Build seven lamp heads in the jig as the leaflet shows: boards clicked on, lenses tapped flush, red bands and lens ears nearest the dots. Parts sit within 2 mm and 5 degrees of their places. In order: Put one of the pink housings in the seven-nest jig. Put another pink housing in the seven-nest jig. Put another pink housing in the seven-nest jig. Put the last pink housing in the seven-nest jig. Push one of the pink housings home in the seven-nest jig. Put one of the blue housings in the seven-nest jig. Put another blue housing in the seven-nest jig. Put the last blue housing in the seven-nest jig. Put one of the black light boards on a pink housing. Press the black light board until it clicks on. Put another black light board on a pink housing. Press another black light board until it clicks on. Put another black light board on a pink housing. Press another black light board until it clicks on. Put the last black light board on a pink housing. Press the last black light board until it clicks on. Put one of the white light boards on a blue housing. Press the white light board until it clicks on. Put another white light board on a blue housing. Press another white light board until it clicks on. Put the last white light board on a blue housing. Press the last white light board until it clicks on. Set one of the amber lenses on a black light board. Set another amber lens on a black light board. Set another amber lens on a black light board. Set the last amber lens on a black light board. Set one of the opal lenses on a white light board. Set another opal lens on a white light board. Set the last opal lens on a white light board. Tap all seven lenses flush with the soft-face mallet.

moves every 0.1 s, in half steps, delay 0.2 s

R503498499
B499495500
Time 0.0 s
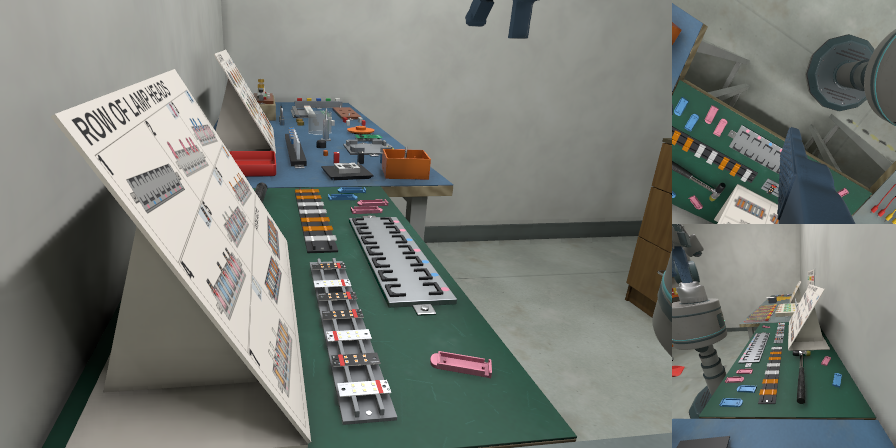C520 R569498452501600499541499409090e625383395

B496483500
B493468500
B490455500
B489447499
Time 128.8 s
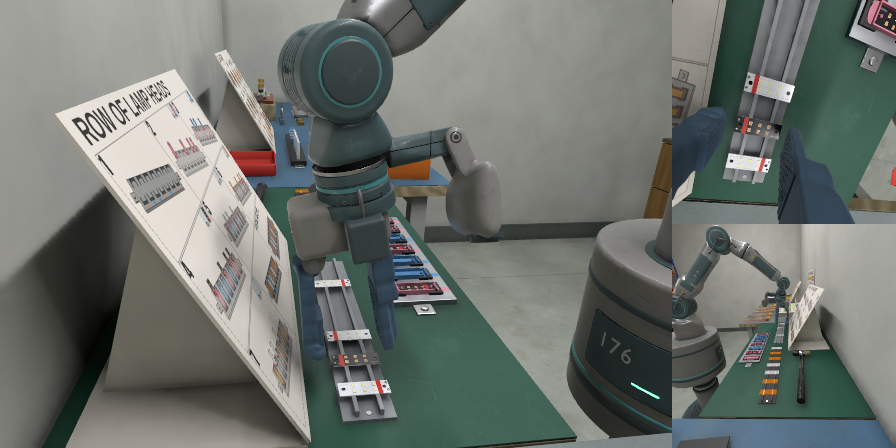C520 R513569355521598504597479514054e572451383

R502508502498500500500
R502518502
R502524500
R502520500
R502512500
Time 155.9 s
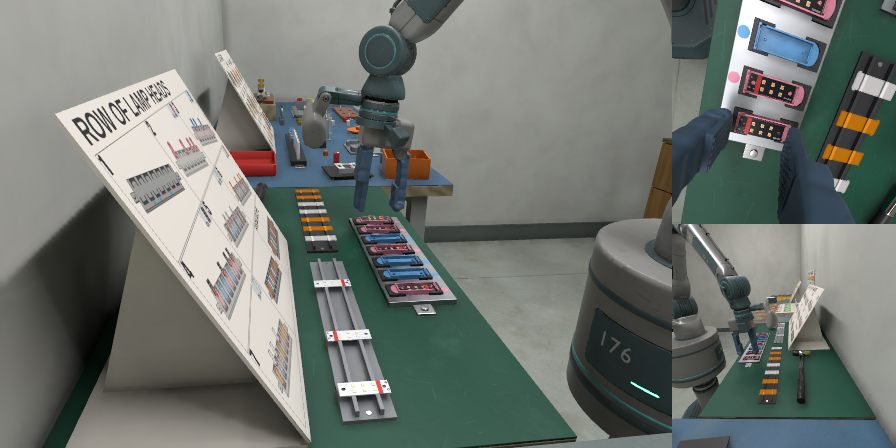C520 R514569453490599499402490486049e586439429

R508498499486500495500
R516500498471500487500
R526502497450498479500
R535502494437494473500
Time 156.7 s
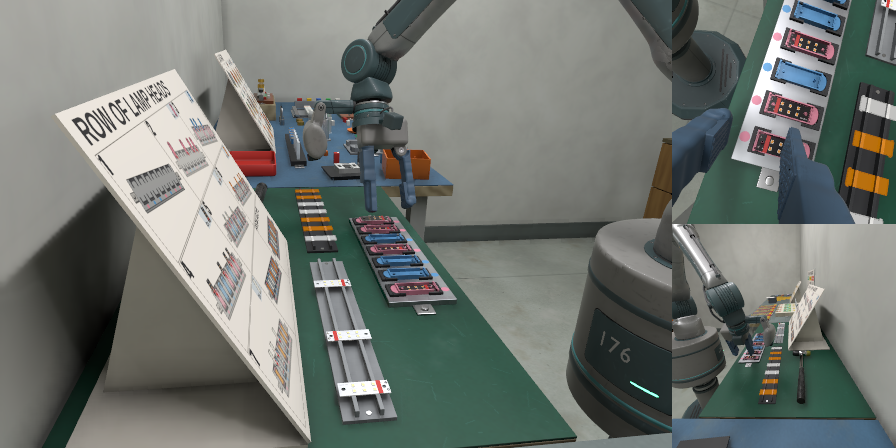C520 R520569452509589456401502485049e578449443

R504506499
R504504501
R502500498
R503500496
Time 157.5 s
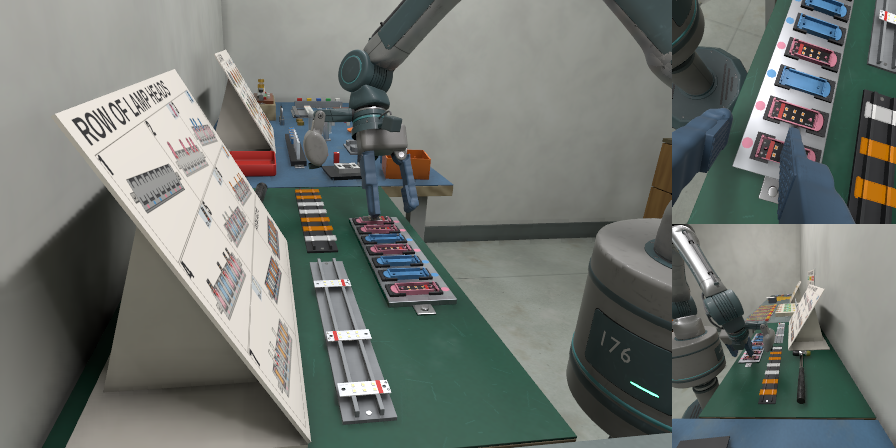C520 R521571452511586451401503484049e575453446

R503502496
R503506496
R503516496
R503526496
R503526496
R503522496
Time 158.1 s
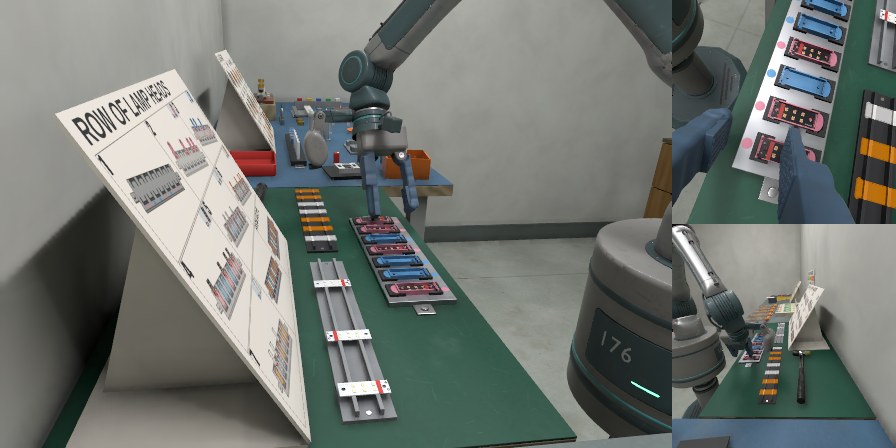C520 R521571451511586451401503484049e575453446

R503506496
R503490496
R503488496
R505490497
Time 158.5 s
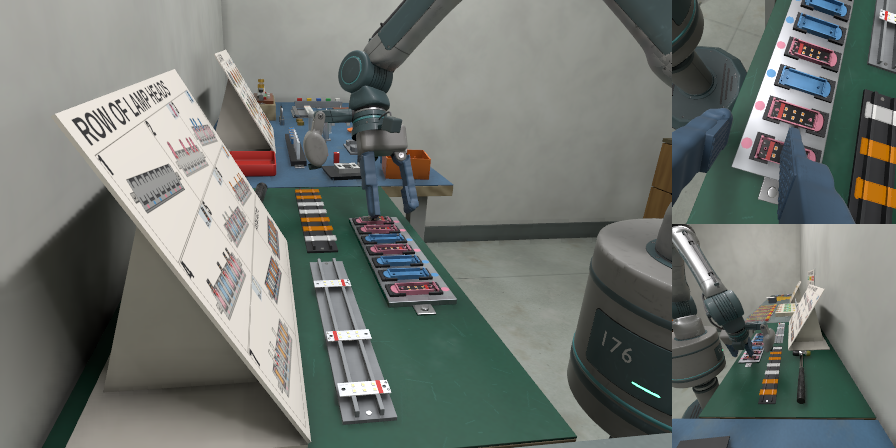C520 R521571451511586451401503484049e575453446

hold
hold
hold
hold
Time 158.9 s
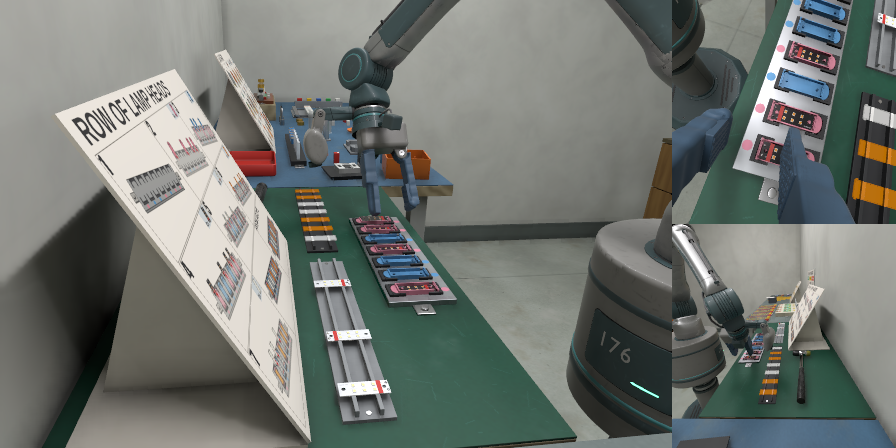C520 R521570451511586451401503484049e576452446

R496494501511502506500
R487494504527504510500
R477492504549506520500
R471492508565506526500
R473488506559504526500
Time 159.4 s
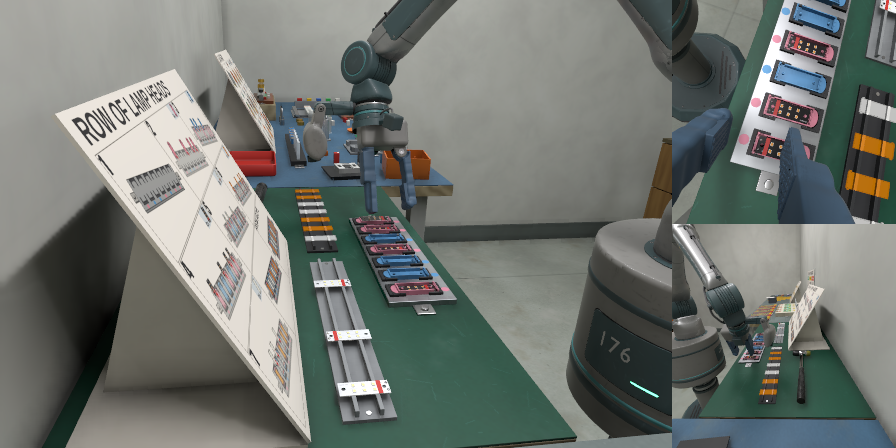C520 R519570452506592461401501486049e578449443

R479490505542500519500
R490494503523500511500
R498496500
hold
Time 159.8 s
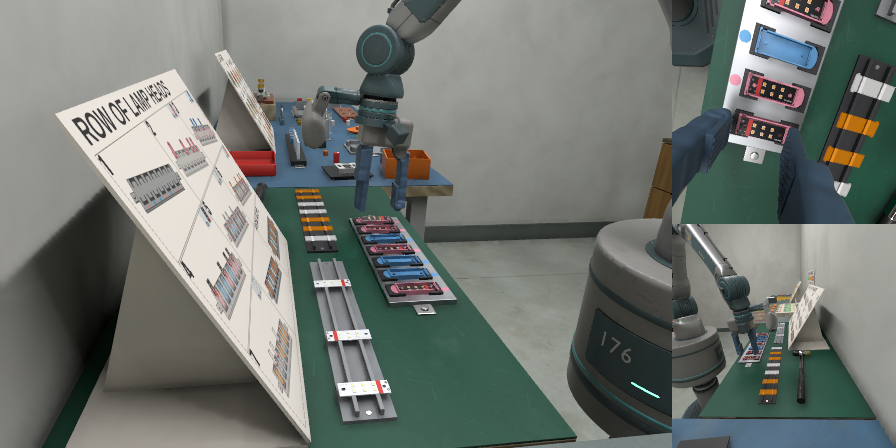C520 R514569453491599496402490486049e585440430

hold
R509498511507500495500
R518498524515500489500
R523500535522500486500
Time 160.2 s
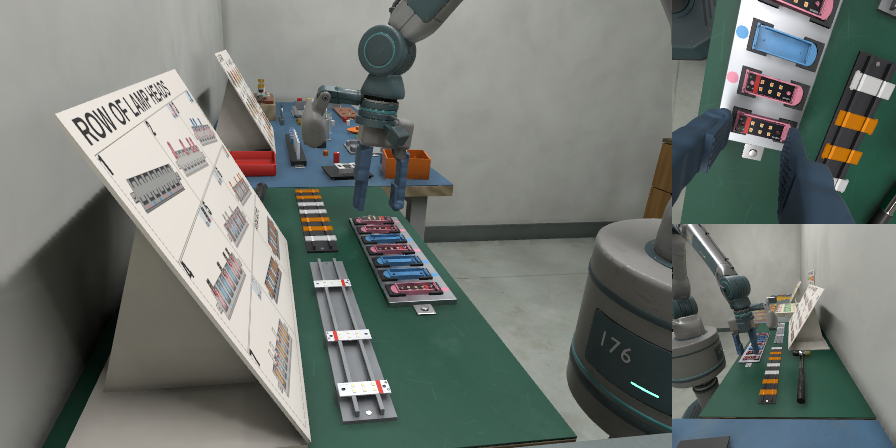C520 R514569454491600500401491486049e585440429

R522500537522500484500
R515500524515502490500
R508500511
R506506501
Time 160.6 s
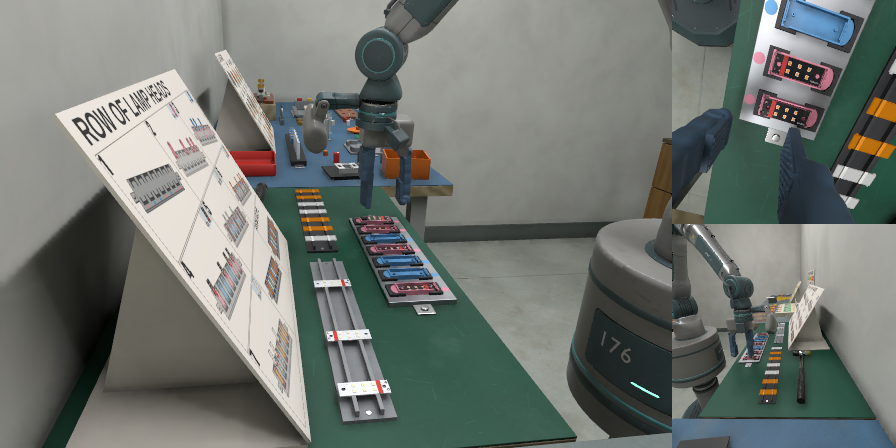C520 R517569460500599512401502485049e584440428

R502510498
R502512498
R502508500
R502504500
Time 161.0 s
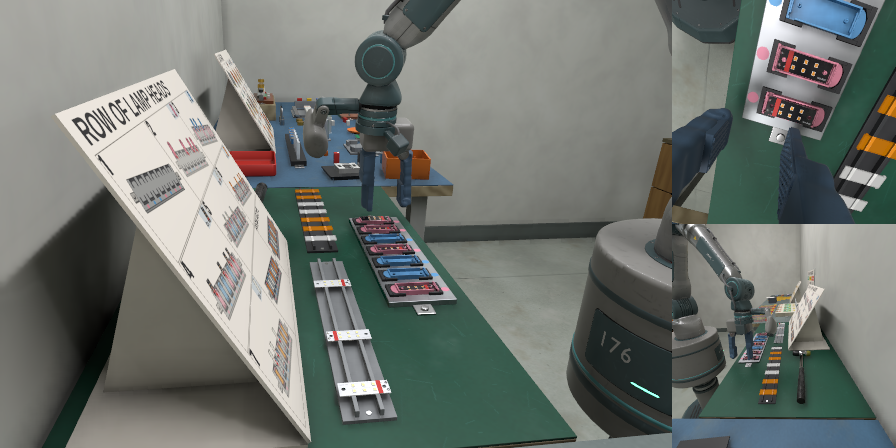C520 R518571461501599513401502486049e583441429

hold
R502498498
hold
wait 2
R503498496
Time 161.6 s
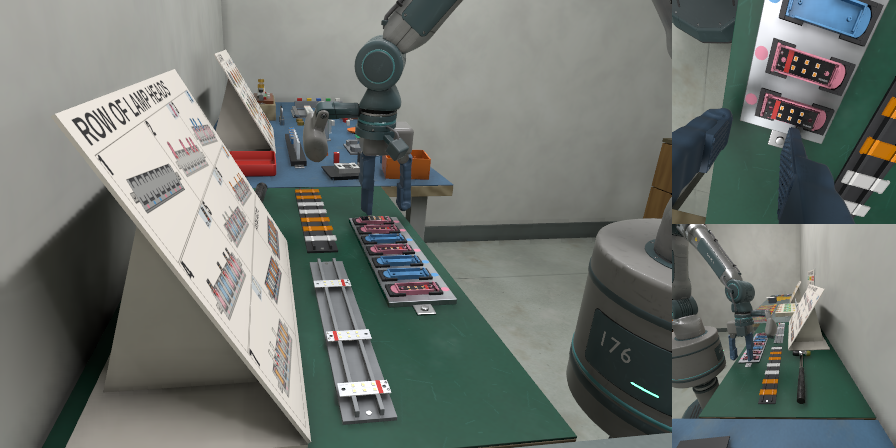C520 R518572461500599513401502486049e582442429

R503498494
hold
R503496496
R503496496
R503498494
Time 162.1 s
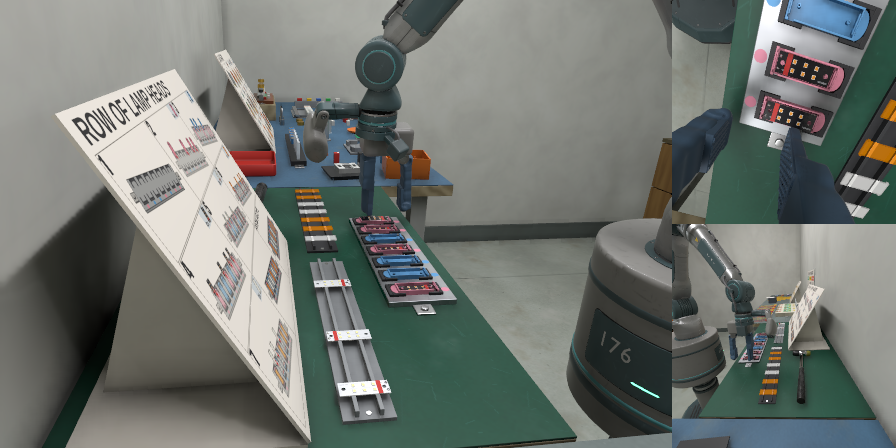C520 R518572460500599514401502486049e582441429

R503498496
hold
hold
R502500500
R502502500
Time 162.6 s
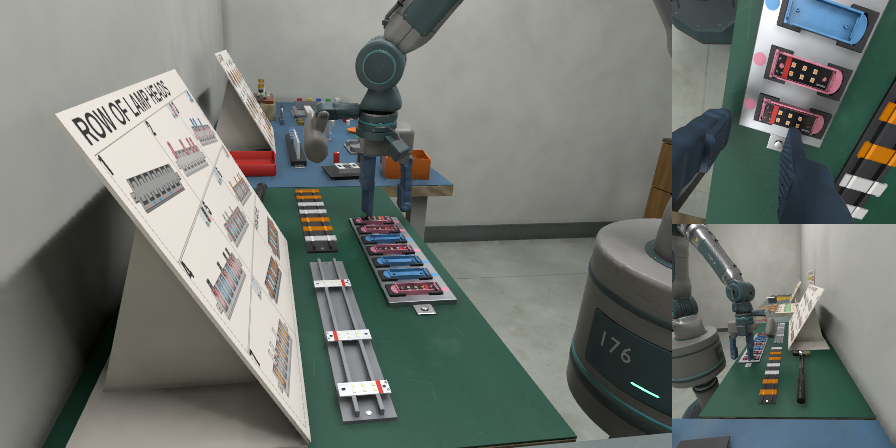C520 R518572460500599513401502486049e582441428

hold
hold
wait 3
R503500496
hold
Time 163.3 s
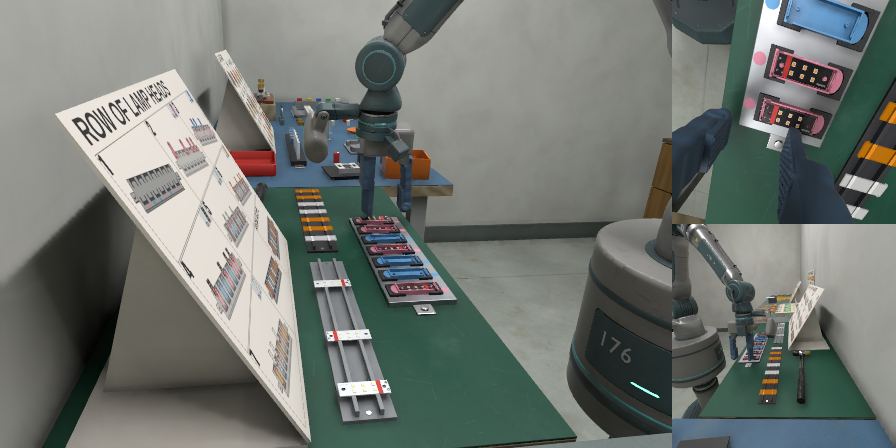C520 R518572460500599513401502486049e582442428

R503500494
R503502494
hold
hold
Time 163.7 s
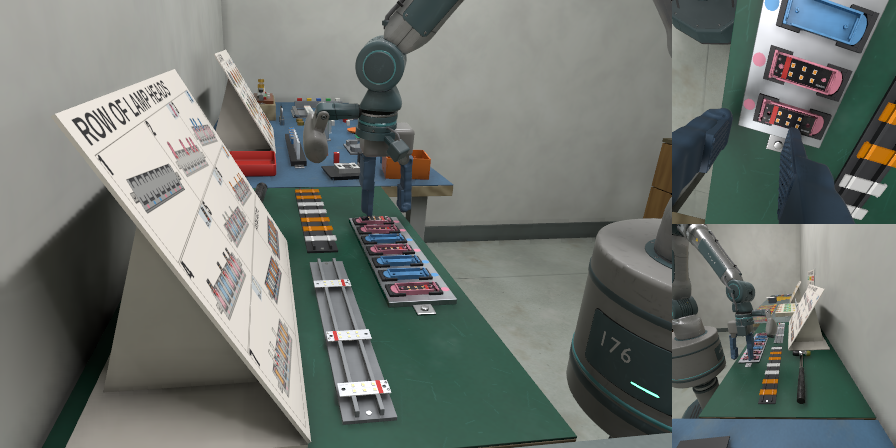C520 R518572460500599513401502486049e582441428

R502498498
R502494500
R501494506
R502496510
hold
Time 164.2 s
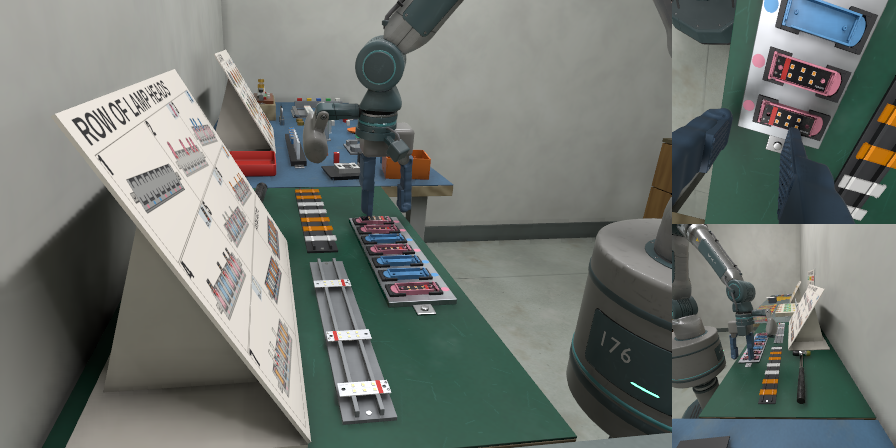C520 R518572459501599513401502486049e582441428

R502500502
hold
hold
hold
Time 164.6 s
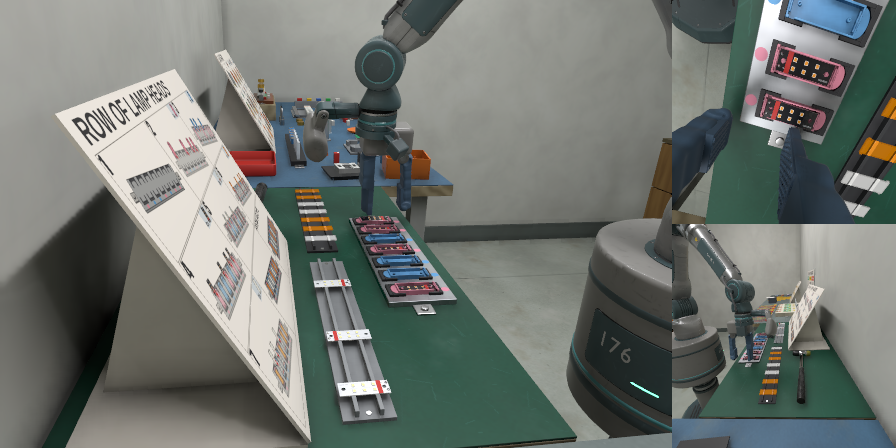C520 R518572461501599513401502486049e582442429

hold
R502498498
R503498496
R503498494
hold
R503498496
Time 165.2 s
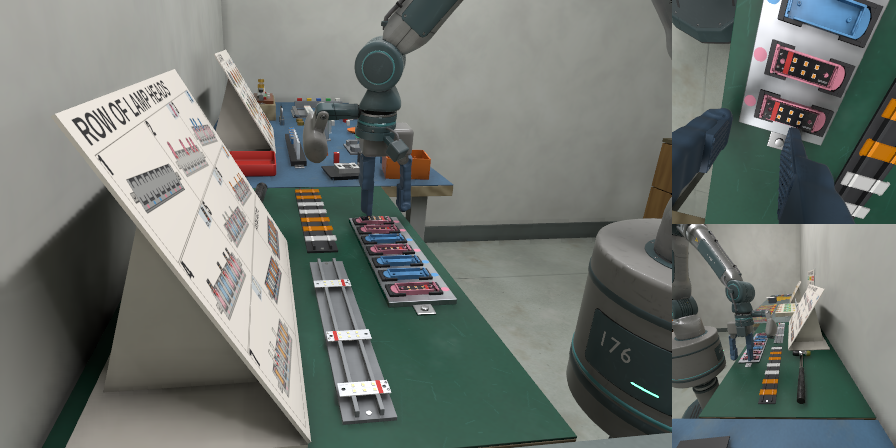C520 R518573460500599513401502486049e582442429

R503498494
hold
R503496494
hold
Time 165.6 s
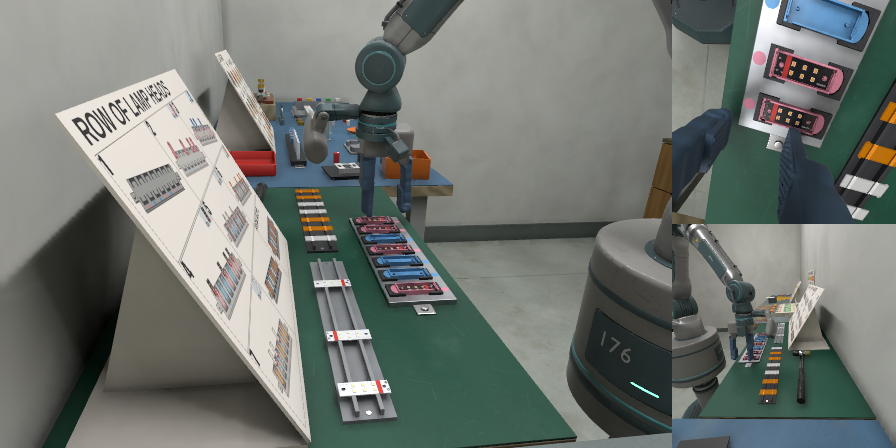C520 R518573460500599514401502486049e582442428

hold
hold
R505496493484498496500
R510492485465500493500
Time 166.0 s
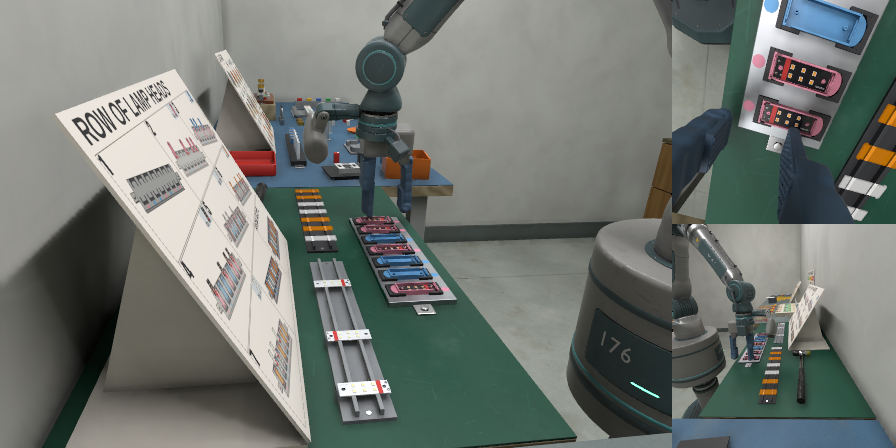C520 R518572459500599514401502486049e582441428

R514488476437500488500
R516484466417500487500
R509484467423500490500
R506488475442500493500
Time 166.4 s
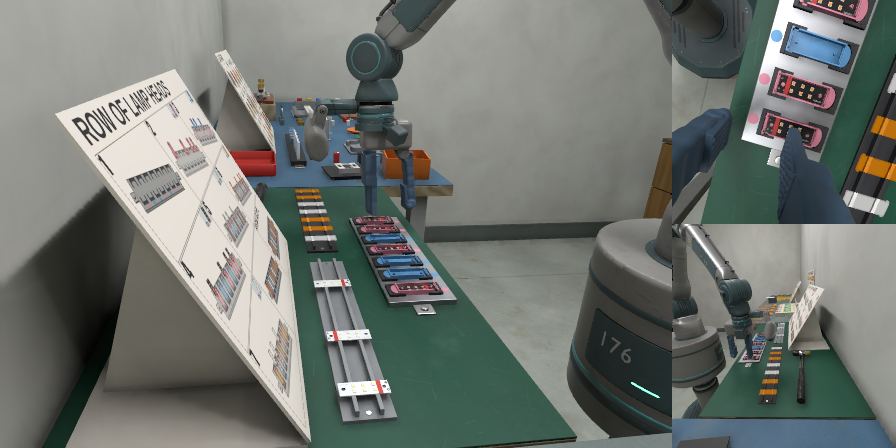C520 R520571456507598483401505485049e581444434

R506502485468500497500
R505516495
R504524499
R502524498
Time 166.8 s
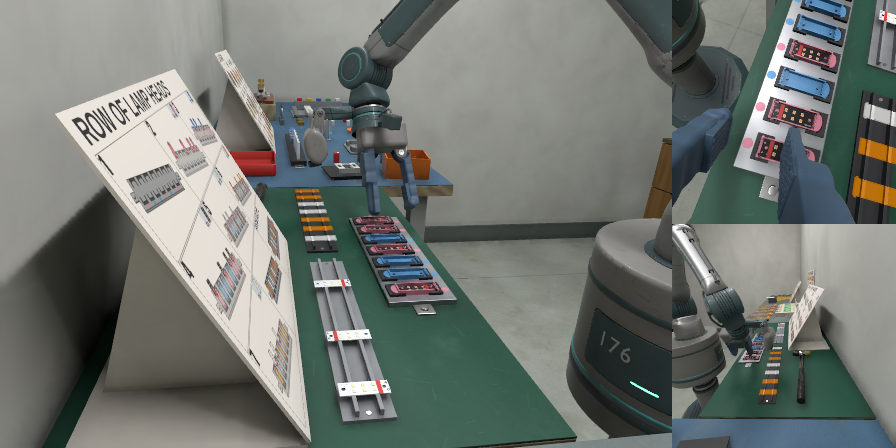C520 R521571451511586451401504484049e575453446

R502520498
R502516498
R502500498
R502484498
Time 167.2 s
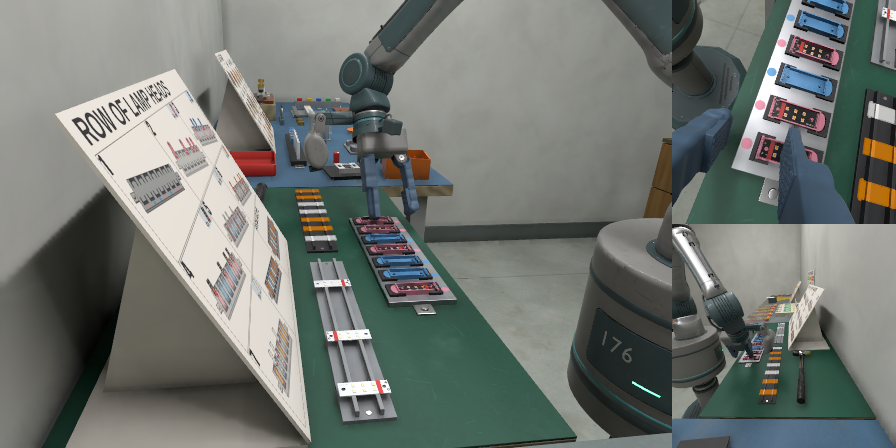C520 R521572451511586450401503484049e575453447

R502480498
hold
hold
hold
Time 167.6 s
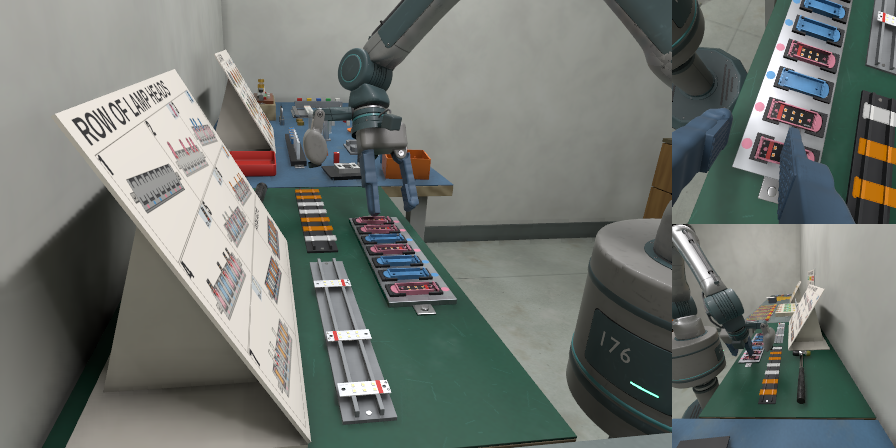C520 R521570451511586451401504484049e576452446

R502482498500498500500
R503470496502494500505
R501474482506472503500
R500488464507446507500
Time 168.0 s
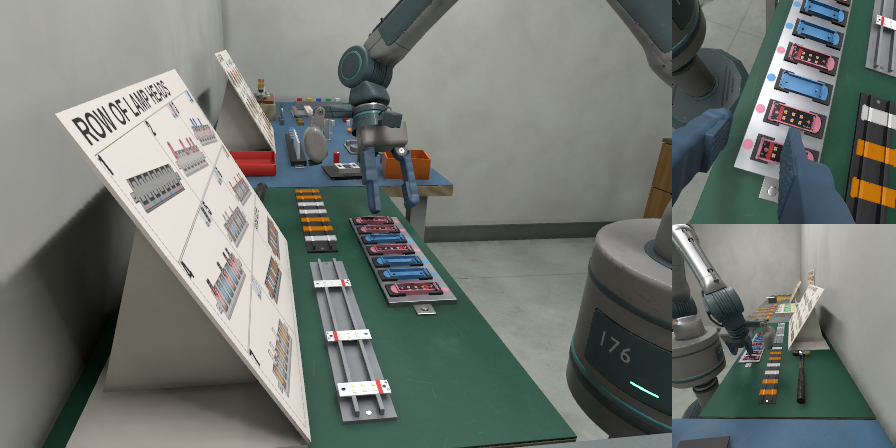C520 R521567451512586451402504482049e577451445

R497496435510418511500
R497496411511398515500
R497496381510390519500
R495496357504388522500
